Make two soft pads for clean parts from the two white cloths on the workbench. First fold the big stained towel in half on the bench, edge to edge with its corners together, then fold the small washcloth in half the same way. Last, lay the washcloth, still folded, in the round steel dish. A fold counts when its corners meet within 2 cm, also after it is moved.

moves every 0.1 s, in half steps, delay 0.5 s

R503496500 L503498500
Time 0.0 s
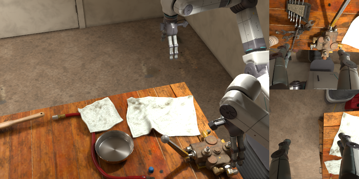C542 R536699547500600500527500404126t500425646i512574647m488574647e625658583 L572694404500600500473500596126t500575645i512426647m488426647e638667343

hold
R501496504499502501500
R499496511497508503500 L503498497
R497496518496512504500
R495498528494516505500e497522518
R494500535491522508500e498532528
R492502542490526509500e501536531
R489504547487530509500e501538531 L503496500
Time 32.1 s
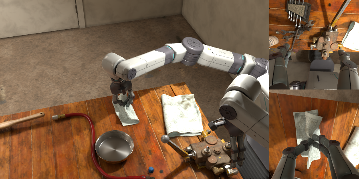C542 R487734488517598507591481537000t500489644i512502646m488502646e561693532 L572695403500600500473500596126t500575645i512426647m488426647e638667343

hold
hold
hold
hold
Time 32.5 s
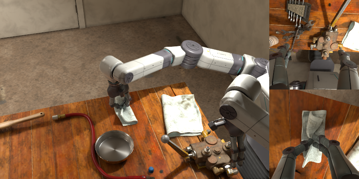C542 R484737487515599507587484547000t500489644i512502646m488502646e560695529 L572695403500600500473500596126t500575645i512426647m488426647e638667343

hold
R507498502
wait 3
R511494504500496497500
R517490504502494493500
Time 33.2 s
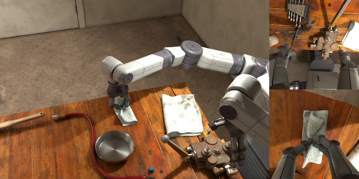C542 R484738487515599506587484548000t500489644i512502646m488502646e560696529 L572695403500600500473500596126t500575645i512426647m488426647e638667343

R520490504503494492500
R518490500503496492500
R514492501
hold
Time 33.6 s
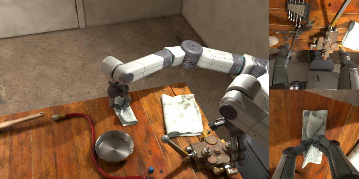C542 R484738487515599506586484548000t500489644i512502646m488502646e560696529 L572695403500600500473500596126t500575645i512426647m488426647e638667343

hold
hold
hold
R503492500
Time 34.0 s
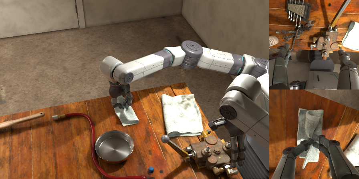C542 R487736487520598509584478550000t500489644i512502646m488502646e560695528 L572695403500600500473500596126t500575645i512426647m488426647e638667343

R503484500
R504480499
R506480500
hold
R504494502
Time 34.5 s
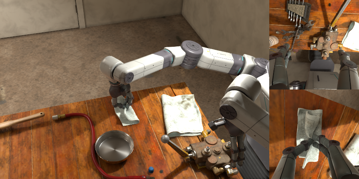C542 R487736487520598509584478550000t500489644i512502646m488502646e560695528 L572695403500600500473500596126t500575645i512426647m488426647e638667343

hold
hold
hold
hold
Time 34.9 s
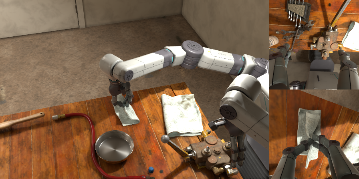C542 R487733487520598509584478550000t500489644i512502646m488502646e560694526 L572695403500600500473500596126t500575645i512426647m488426647e638667343

hold
R511488504
R517480507e504488502
R522476510e504486510
R525480513
R525486513
R523488511
R517492507
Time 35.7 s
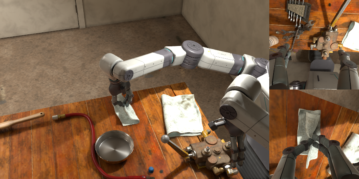C542 R488732487520598509584478550000t500489644i512502646m488502646e560694527 L572695403500600500473500596126t500575645i512426647m488426647e638667343

hold
hold
hold
hold
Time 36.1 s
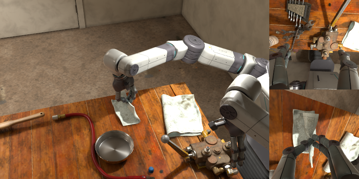C542 R492728489520598509584478550000t500489644i512502646m488502646e562691534 L572695403500600500473500596126t500575645i512426647m488426647e638667343

R504496502
hold
hold
R503498500500498500500
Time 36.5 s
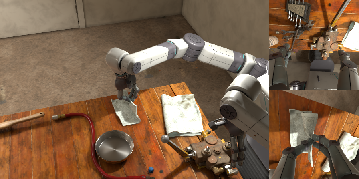C542 R493728490520598509584478550000t500489644i512502646m488502646e562691536 L572695403500600500473500596126t500575645i512426647m488426647e638667343

hold
R504498502500500500500
R514496506498504504500
R526496511497506508500
R537498518496508511500
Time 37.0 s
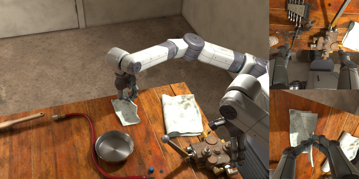C542 R493728490520598509584478550000t500489644i512502646m488502646e562691536 L572695403500600500473500596126t500575645i512426647m488426647e638667343

R540502521495508512500
R541508519494510514500
R541514519494510514500e523512568
R537514518495508512500e521508554
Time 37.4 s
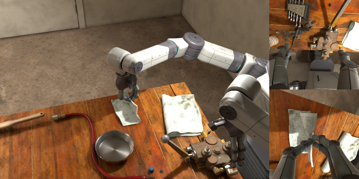C542 R495728491519598508584480550000t500489644i512502646m488502646e562691538 L572695403500600500473500596126t500575645i512426647m488426647e638667343

R529512514497506508500
R518504508497504505500
R510502502
hold
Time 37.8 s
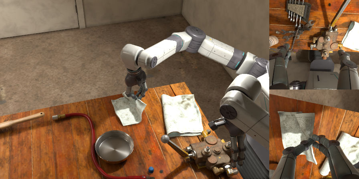C542 R502729495509600504589490545000t500489644i512502645m488502646e566692554 L572694403500600500473500596126t500575645i512426647m488426647e638667343

hold
hold
hold
hold
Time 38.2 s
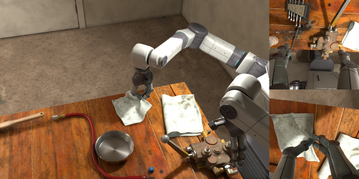C542 R507732497503600501591497541000t500489644i512501645m488502645e571694565 L572694404500600500473500596126t500575645i512426647m488426647e638667343

R501496499
hold
R501496499
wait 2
R489492494506500492500
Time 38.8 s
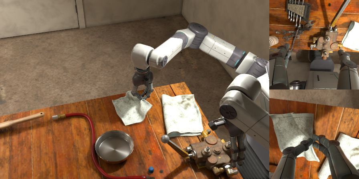C542 R507732497504600501591496541000t500489644i512501645m488502645e571694565 L572695404500600500473500596126t500575645i512426647m488426647e638667343

R475488487511500482500
R464490481514500474500
R462494478514500471500e464482375
R462502478513500472500e470484364
R466504480510500481500e483480366
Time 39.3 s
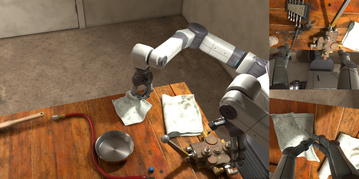C542 R507732497504600501591496541000t500489644i512501645m488502645e571694565 L572695404500600500473500596126t500575645i512426647m488426647e638667343

R471510486505500490500e492490392
R477502489503500500500
R490502495
hold
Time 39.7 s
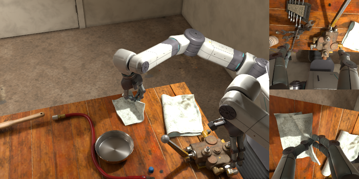C542 R499731493523597511588474540000t500489644i512502645m488502646e564691546 L572695403500600500473500596126t500575645i512426647m488426647e638667343

R503498503
hold
hold
hold
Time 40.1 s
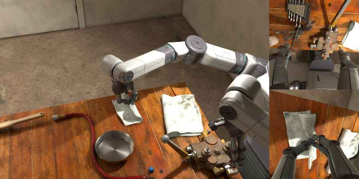C542 R493733490530594515586467539000t500489644i512502645m488502646e562688526 L572695403500600500473500596126t500575645i512426647m488426647e638667343

hold
R505498503
hold
R505498503
hold
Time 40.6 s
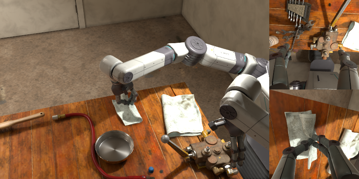C542 R492733490529594515586467539000t500489644i512502645m488502646e562688525 L572695403500600500473500596126t500575645i512426647m488426647e638667343

hold
hold
hold
R500504500499500501500
R497508500497502503500
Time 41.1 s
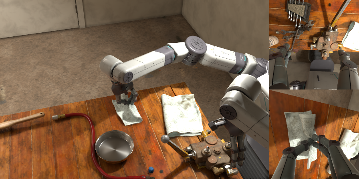C542 R493733490529595515586467539000t500489644i512502645m488502646e562688526 L572695403500600500473500596126t500575645i512426647m488426647e638667343

R494512500497502505500
R493510501
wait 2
R506498500499500501500
hold
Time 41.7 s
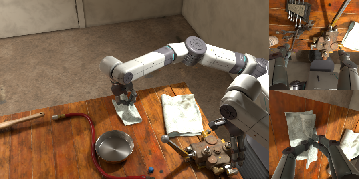C542 R492734490529595514587468539000t500489644i512502645m488502646e562689526 L572695403500600500473500596126t500575645i512426647m488426647e638667343

hold
Rt500522488m500483490
Rt500513493i500493495m500493495
Rt500496499i500512500m500512500
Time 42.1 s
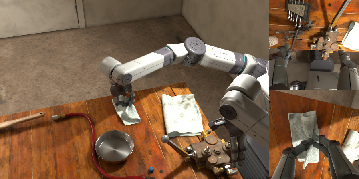C542 R490736490527595513587470538000t500489644i512502645m488502646e562690526 L572695403500600500473500596126t500575645i512426647m488426647e638667343

Rt500483502i500520501m500524501
Rt500479502i500524501m500524501
Rt500485502i500519501m500518501
Rm500508500
Rt500499500i500504500
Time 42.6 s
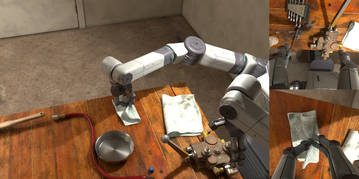C542 R490736490526596512588471539000t500489644i512502645m488502646e562689527 L572695403500600500473500596126t500575645i512426647m488426647e638667343

hold
hold
hold
R499496499498500504500
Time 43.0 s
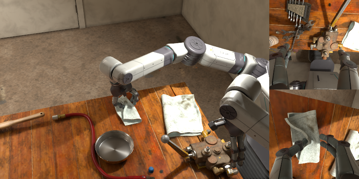C542 R490736490526596512588471539037t500471645i512524646m488526646e562689527 L572695403500600500473500596126t500575645i512426647m488426647e638667343

R493496495495500510500
R488496495494502514500
R485496495493502517500
R481494490490500522500
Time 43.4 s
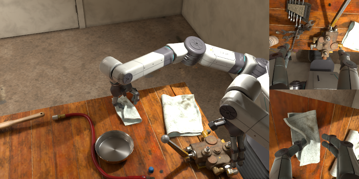C542 R490736490526596512588471539041t500470645i512528646m488529646e562689527 L572695403500600500473500596126t500575645i512426647m488426647e638667343

R477494486489500523500e502496511
R472492487489500523500e501496504
R472488487492500521500e499498493
R477476489495500512500
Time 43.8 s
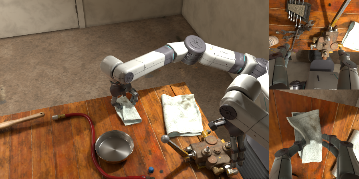C542 R488736489521597510589477539041t500470645i512528646m488529646e562689529 L572695403500600500473500596126t500575645i512426647m488426647e638667343

R482466489
R492464494
R501470499
R505482503
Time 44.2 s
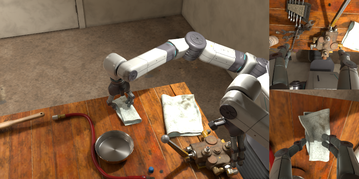C542 R482735486506600503592494540041t500470645i512528646m488529646e563687533 L572694403500600500473500596126t500575645i512426647m488426647e638667343

hold
hold
hold
hold
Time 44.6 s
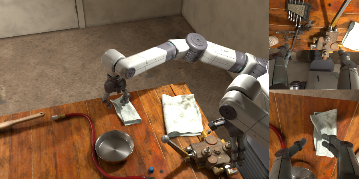C542 R478730484500600500592499540041t500470645i512528646m488529646e563686528 L572695403500600500473500596126t500575645i512426647m488426647e638667343

R507496507497500505500
R508498515495500510500
R510498523494498514500
R513500526492498515500
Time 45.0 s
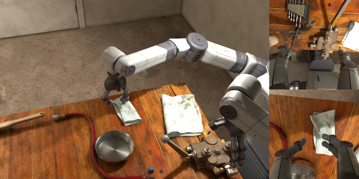C542 R478728484500600500592500540041t500470645i512528646m488529646e563686528 L572694403500600500473500596126t500575645i512426647m488426647e638667343

R514500531490498519500e521498578
R514504533490496522500
R514504531490496519500
R512508529492496518500
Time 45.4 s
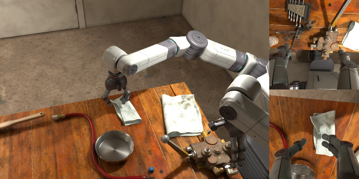C542 R478728485497600499592503540041t500470645i512528646m488529646e564685534 L572695403500600500473500596126t500575645i512426647m488426647e638667343

R510516520494498511500
R508522512497500505500
R504522504
R503518500
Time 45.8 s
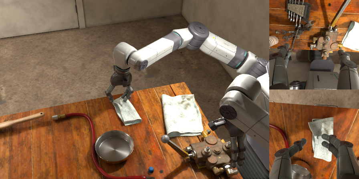C542 R480729491484598493589518541041t500470645i512528646m488529646e568684551 L572695403500600500473500596126t500575645i512426647m488426647e638667343

R503508500
R506498500
R507496502
R510496502
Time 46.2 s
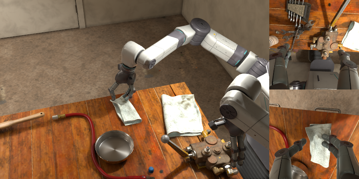C542 R481732495475596488587528541041t500470645i512528646m488529646e572687562 L572694404500600500473500596126t500575645i512426647m488426647e638667343

R511496504
R510496505
R510496505
R510496502
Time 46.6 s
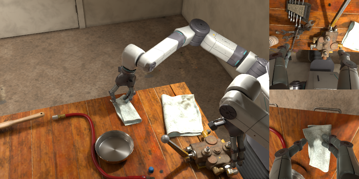C542 R481735496475596488587528541041t500470645i512528646m488529646e572688563 L572695404500600500473500596126t500575645i512426647m488426647e638667343

Re499496496
Le494502502
R503494500e496498490
Re492504488
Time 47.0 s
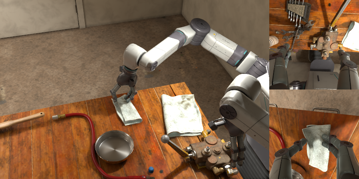C542 R483735496475596488587528541041t500470645i512528646m488529646e573688565 L572695404500600500473500596126t500575645i512426647m488426647e638667343

hold
R506492500
hold
R503498500
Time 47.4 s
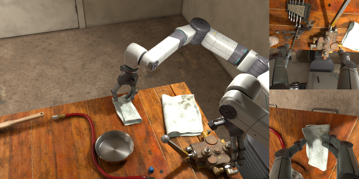C542 R484733497474596487586529541041t500470645i512528646m488529646e574688566 L572693404499600500473500596126t500575645i512426647m488426647e639665343

hold
hold
R503496500
hold
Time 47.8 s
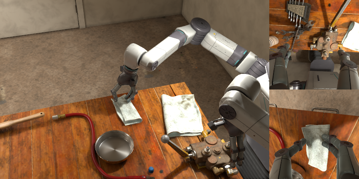C542 R483735497475596488587528541041t500470645i512528646m488529646e574688565 L572694403500600500473500596126t500575645i512426647m488426647e638667343

R503492500
R503480500500500497500
R504468496503500492500
R508460485506502489500
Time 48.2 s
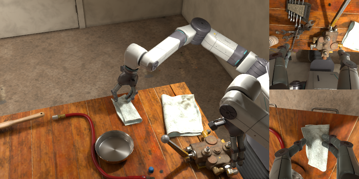C542 R483735497475596488587528541041t500470645i512528646m488529646e573688565 L572695404500600500473500596126t500575645i512426647m488426647e638667343

R515460468506502486500e484474442
R524468449507502483500
R532482434510502481500
R537498421511502479500
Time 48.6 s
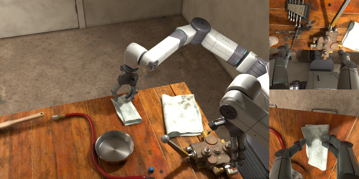C542 R484734497476596488587527541041t500470645i512528646m488529646e573688565 L572695404500600500473500596126t500575645i512426647m488426647e638667343

R536510423510502481500e475498415
R529524439506502486500e481506437
R522536462e488510465
R514544482
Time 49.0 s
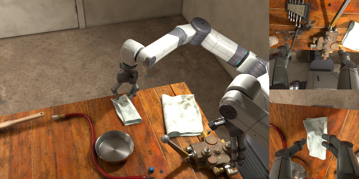C542 R486727491485599492590516541041t500470645i512528646m488529646e571682555 L572694404500600500473500596126t500575645i512426647m488426647e638667343

R506538495
R503528500
R503520500
hold
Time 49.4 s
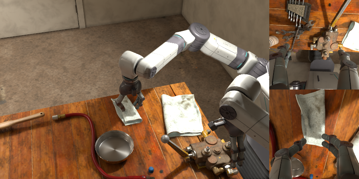C542 R493729476498600499591502541041t500470645i512528646m488529646e567681541 L572694403500600500473500596126t500575645i512426647m488426647e638666343

hold
hold
hold
hold
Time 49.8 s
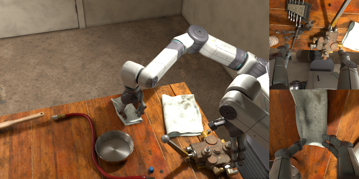C542 R495737473499600499591501540041t500470645i512528646m488529646e566684541 L572695403500600500473500596126t500575645i512426647m488426647e638667343

R501496501
hold
hold
hold
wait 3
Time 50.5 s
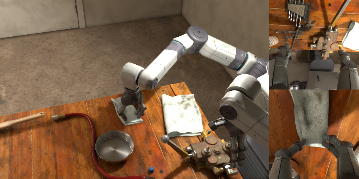C542 R495739474499600499591501540041t500470645i512528646m488529646e565684541 L572695403500600500473500596126t500575645i512426647m488426647e638667343

R501498501
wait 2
R503482500t500502500i500498500m500498500
R501464501t500505499i500497500m500497500
R496452514500498500500t500515496i500489498m500489498
R490454528t500524492i500482495m500482495e498490486
R477464552501498499500t500521492i500483495m500483495e500498494
R474478555t500489504i500507502m500506502e500502497
R486494536
Ri500512504
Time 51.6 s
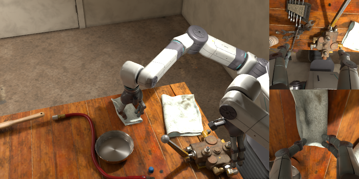C542 R494736474499600499591501540038t500472645i512527646m488527646e566684541 L572695403500600500473500596126t500575645i512426647m488426647e638667343

hold
hold
hold
R493498517
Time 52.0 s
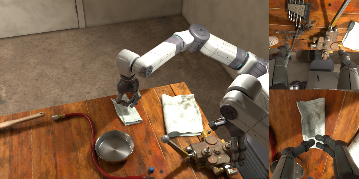C542 R490729482500600500591500542004t500491640i512513643m488513643e566682542 L572695403500600500473500596126t500575645i512426647m488426647e638667343

R485496535
R479496551500498500500
R477500558
R474512561500498500500e494516502
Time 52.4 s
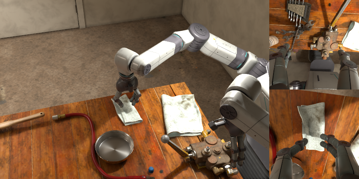C542 R490729483500600500591500542033t500474646i512524647m488524646e567682542 L572694403500600500473500596126t500575645i512426647m488426647e638667343

R476526554500498500500e492516499
R487536533
R496544517
R500532503
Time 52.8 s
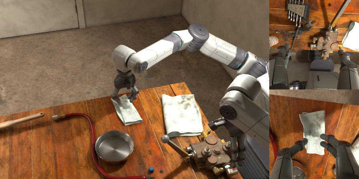C542 R486729489500600500591500542033t500474646i512524647m488524646e567683544 L572695403500600500473500596126t500575645i512426647m488426647e638667343

R504520499
R506510498
R504500499
R503486500
